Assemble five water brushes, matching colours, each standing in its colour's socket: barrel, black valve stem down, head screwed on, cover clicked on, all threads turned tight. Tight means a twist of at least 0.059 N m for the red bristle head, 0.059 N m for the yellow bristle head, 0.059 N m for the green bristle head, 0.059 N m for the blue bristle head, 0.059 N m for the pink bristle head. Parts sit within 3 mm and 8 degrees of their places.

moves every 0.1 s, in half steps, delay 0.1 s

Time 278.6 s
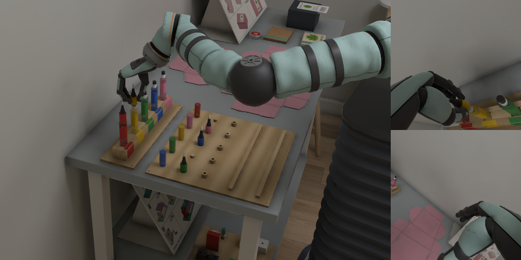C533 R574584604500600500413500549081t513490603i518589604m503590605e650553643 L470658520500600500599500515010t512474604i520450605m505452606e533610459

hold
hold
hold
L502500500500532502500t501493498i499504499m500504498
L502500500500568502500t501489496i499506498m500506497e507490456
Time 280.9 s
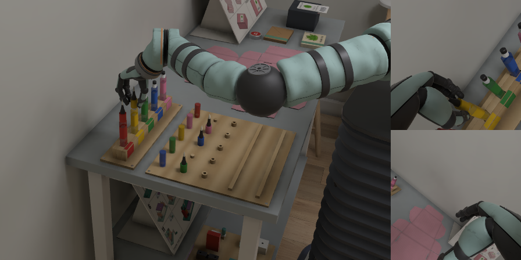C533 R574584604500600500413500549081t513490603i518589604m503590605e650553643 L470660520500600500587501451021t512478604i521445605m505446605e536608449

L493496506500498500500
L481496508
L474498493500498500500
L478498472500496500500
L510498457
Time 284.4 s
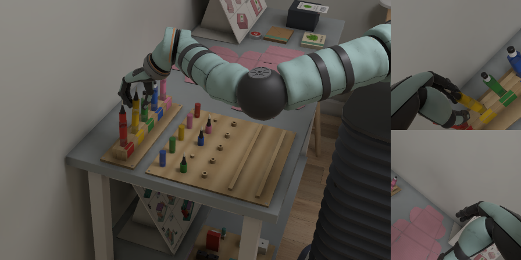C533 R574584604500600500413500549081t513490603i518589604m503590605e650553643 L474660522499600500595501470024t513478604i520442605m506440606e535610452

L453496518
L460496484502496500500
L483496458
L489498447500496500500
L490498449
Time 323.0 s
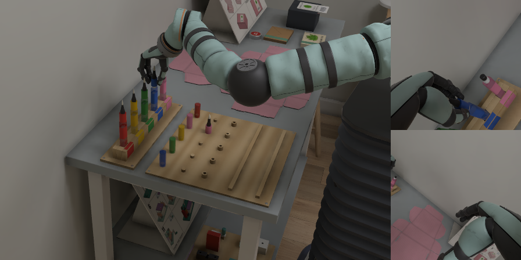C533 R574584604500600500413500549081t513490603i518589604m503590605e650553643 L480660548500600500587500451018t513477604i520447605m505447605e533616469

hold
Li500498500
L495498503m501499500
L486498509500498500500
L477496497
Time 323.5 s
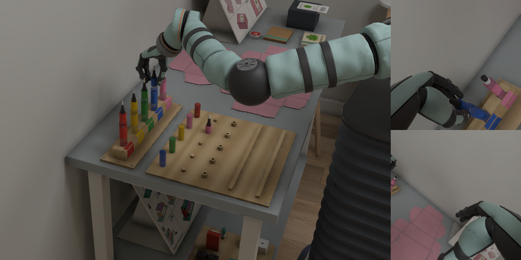C533 R574584604500600500413500549081t513490603i518589604m503590605e650553643 L479660549500600500588500452021t513478605i520444605m505444605e533615471

L471496475500496500500
L496496460t499498500
L538496454500496500500e505496442
L547498482
L534498528500498500500
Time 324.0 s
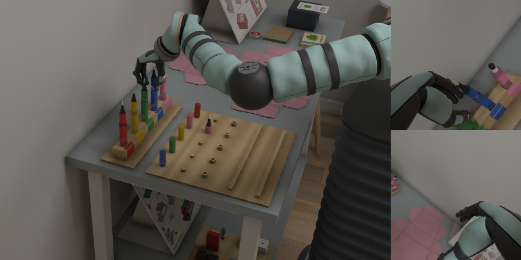C533 R574584604500600500413500549081t513490603i518589604m503590605e650553643 L481660542500600500589500454021t513478605i520444605m506444605e534615463

L529498553500496500500
L532498559
L509498553500498500500
L464496536500498500500
L455494501500498500500
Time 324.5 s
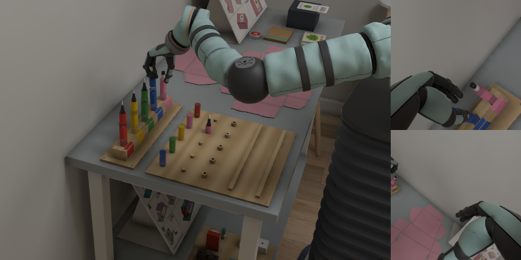C533 R574584605500600500413500549081t513490603i518589604m503590605e650553643 L481660554500600500590500457022t512478605i520443605m506443605e533615476

L475496466500496500500
L482498451
L478498451500496500500
L498498449
L535498450500498502500t491496499
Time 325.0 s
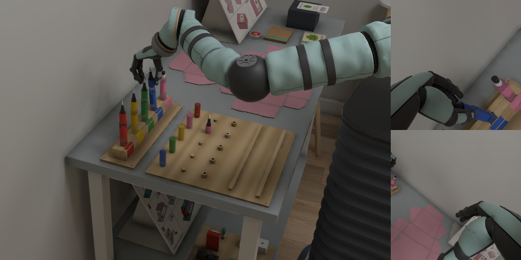C533 R575584605500600500413500549081t513490603i518589604m503590605e650553643 L477660544500600499592500460024t515480605i520444605m506444605e533615469

L546500485500498500500
L531498531500496500500t500499500
L526496558500496500500t501500500
L529498562e498500551
L504498552500498500500
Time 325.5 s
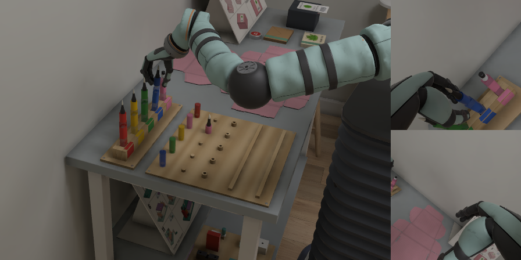C533 R574584604500600500413500549081t513490603i518589604m503590605e650553643 L484660550500600500593500463023t513477605i520442606m505441606e533616472

L462496532500496500500
L455496499
L477496466500498500500
L485498448500496500500
L481496449
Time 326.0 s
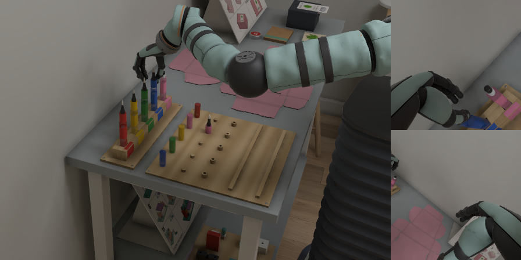C533 R574584605500600500413500549081t513490603i518589604m503590605e650553643 L477660549501600500594499466022t518478605i520444605m506444605e533615474

L502498451500496502500t494500500
L537500450t490497500
L544498485500498500500t495498499
L527498531500496498500t499499500
L520498559
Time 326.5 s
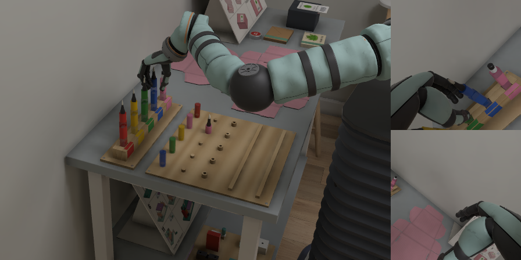C533 R574584604500600500413500549081t513490603i518589604m503590605e650553643 L483660544500600500595500469021t512478605i520444605m506444605e534616468

L525496564500498500500
L503496555500498500500
L461496528500498500500
L456496493500496502500
L478496464e496492478
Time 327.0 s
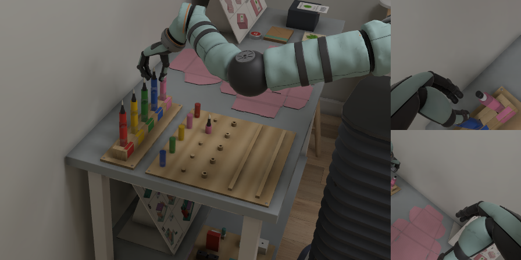C533 R574584605500600500413500549081t513490603i518589604m503590605e650553643 L478660554500600499596500472021t512477605i520443605m506444605e534616479

L488498449502498500500
L483498448502496500500
L506498450t495500499
L541500451498496500500
L545498489t495498499
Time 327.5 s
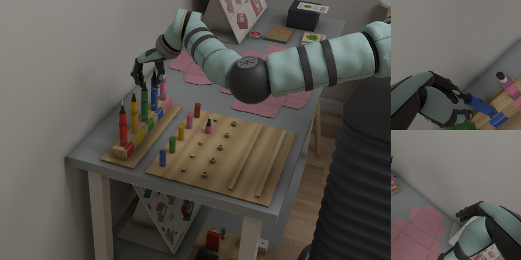C533 R574584605500600500413500549081t513490603i518589604m503590605e650553643 L480661542500600500597500475022t514478604i520444605m506444605e534616467

L523496534500498500500t499499500
L516498560500496500500
L521498565
L499498553500498500500
L458496525500498500500
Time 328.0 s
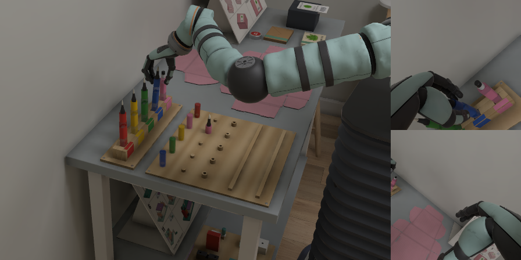C533 R574584604500600500413500549081t513490603i518589604m503590605e650553643 L483661554500600500598500478022t513477604i520443606m506443605e534617478

L455494489500496500500
L482496461
L491498447500498502500
L487498447500496500500t500501500
L509498451500496500500t494500500e500496457
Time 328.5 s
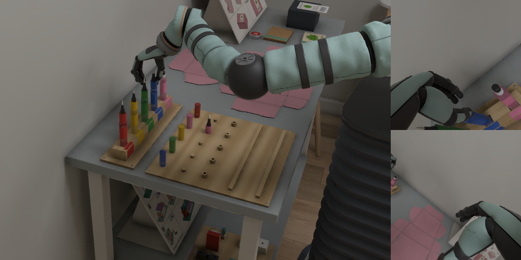C533 R575584605500600500413500549081t513490603i518589604m503590605e650553643 L477660547500600500598500481024t523480605i520444605m506444605e533616475

L544500454t491499500
L547498490500498500500t493497499
L523498534500496500500t498499500
L512498561500496500500
L515498566
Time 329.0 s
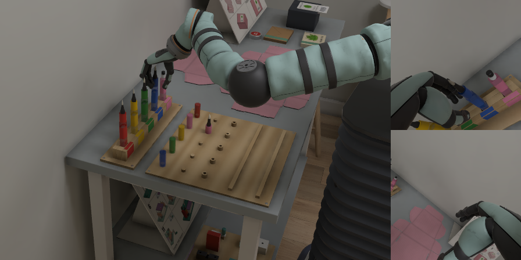C533 R574584603500600500413500549081t513490603i518589604m503590605e650553643 L483661547500600500599500485023t512478605i519441606m506444605e534617474

L494498552500498500500
L455496521500496500500
L456494486
L483496458500498500500
L495498446500496500500
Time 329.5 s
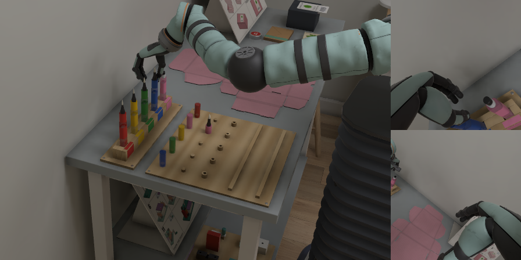C533 R574584605500600500413500549081t513490603i518589604m503590605e650553643 L477661551500600500599500487022t513478605i520443605m506444605e534616480

L493498446
L513498453500496500500
L545498460t491495499e502502451
L546498497500498500500t497498499e500500488
L520498539500496500500t500499500
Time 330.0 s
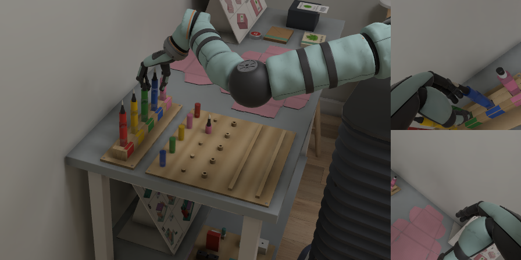C533 R574584604500600500413500549081t513490603i518589604m503590605e650553643 L483661542500600500600500490021t512478605i520444605m506444605e534616469

L506498562t501500500
L512496567500498500500
L491496549500498500500
L454496515500496500500
L455496480500490502500
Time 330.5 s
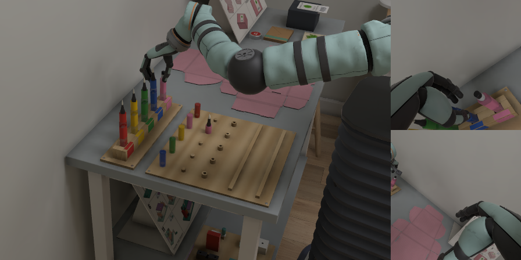C533 R574584605500600500413500549081t513490603i518589604m503590605e650553643 L479661554501600500600499494022t513477605i520443605m506444605e534616484

L487496456500484502500
L512498461500476500500
L523500483500472500500
L520502496500478500500t497500500
Lt497500500
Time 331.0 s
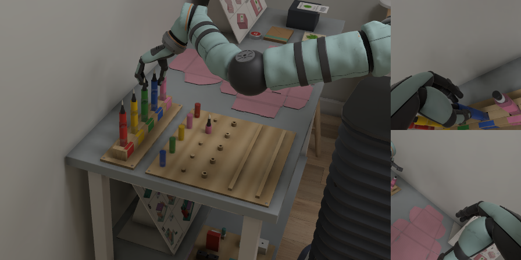C533 R574584604500600500413500549081t513490603i518589604m503590605e650553643 L480662548500600500599500514021t513478605i520444605m506444605e534617482

Lt499500500
L502496498
hold
Lt500498500i500502500m500501500
Lt500495500i500506500m500505500
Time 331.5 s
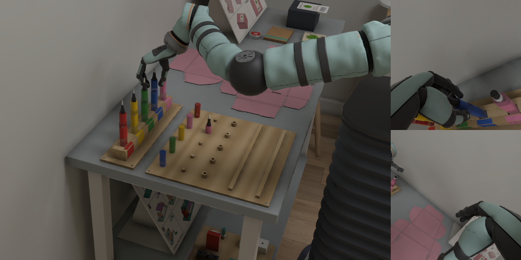C533 R574584604500600500413500549081t513490603i518589604m503590605e650553643 L480662548500600500599500515021t512477605i520444605m506444605e534617483

L504498497t500495500
L504498497500502500500t500495500i500506500m500505500
L501496496500504500500t500499500m500505500
L501496496500508500500i500501500m500505500
L502498498500512500500t501491497i499504498m500502498
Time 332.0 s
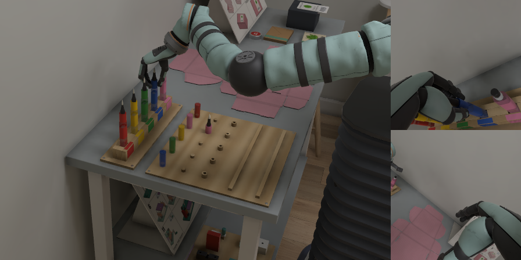C533 R574584604500600500413500549081t513490603i518589604m503590605e650553643 L480662548500600500599500511012t512475605i520450606m506450606e534617481

L502498500500524500500t502482494i499508497m499505497
L502496500500538500500t502481494i499508497m499505497
L502496498502552500500i498509497m499506497e494490460
L502496498502564500500m500507497
L502496498500570500500t501482493i498511496
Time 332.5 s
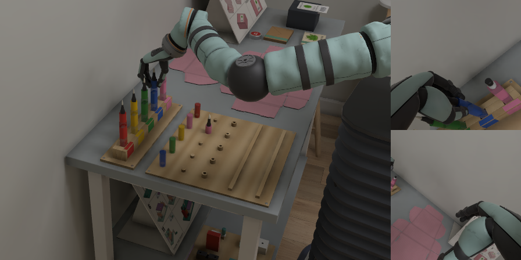C533 R574584604500600500413500549081t513490603i518589604m503590605e650553643 L480662548500600500596500471009t514472605i520449606m505451605e533616472

L502496498500572500500t500480491i498512495m500508496
L502496498502572500500t499478491i498513495
L502496500502572500500i497514495
L502496500502552500500t497479491
L502494500502522500500i497515494
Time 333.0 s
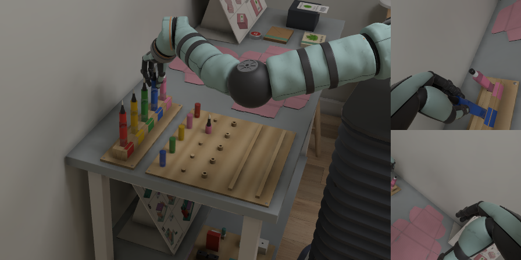C533 R574584604500600500413500549081t513490603i518589604m503590605e650553643 L480662548500600500564500423008t516471604i520448606m505452604e533615467

Lt496480492m500506497
Lt496481492
Lt496480491i497516494
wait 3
L504494497
hold
hold
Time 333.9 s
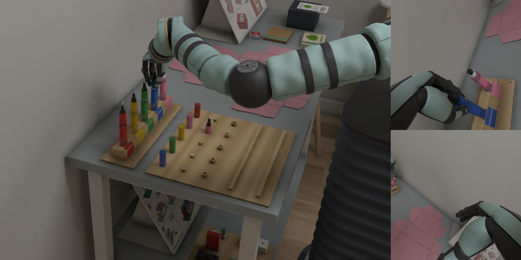C533 R574584604500600500413500549081t513490603i518589604m503590605e650553643 L480662548500600500560500420008t514470604i520448606m505452604e533615466

Lt496480492
L504496499500498500500t497489496i498509497m500503498
L504496501500492500500t500499500i500501500m500501500
L504496501500480500500t501501500i500499500m500499500
L502496502500458500500t500501500i500499500m500498500
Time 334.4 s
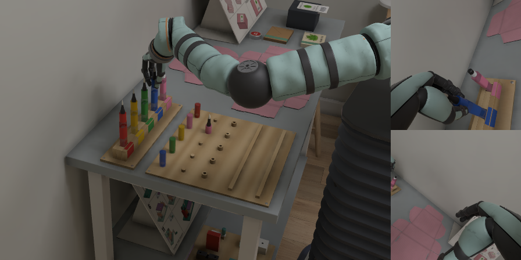C533 R574584604500600500413500549081t513490603i518589604m503590605e650553643 L480662548500600500564500423010t514472604i520447606m505452605e533615467

L502496500498434500500t500501500i500498500m500497500
L504496499498414500500t500502500i500498500m500497500
L502498498500402500500t499505499i500496499m500495500
L502496500500396502500t499504500i500498499
L502496500498416502500t499503500i500500499
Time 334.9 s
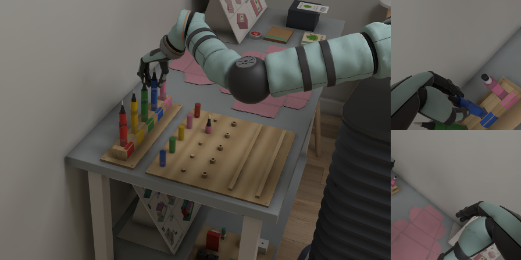C533 R574584604500600500413500549081t513490603i518589604m503590605e650553643 L480662548501600501599499486018t514475604i520443606m505446604e533616477

L502496500498458502500m500498501
L504496497498488500500t499501500
hold
L501498496500500500500
L502498498
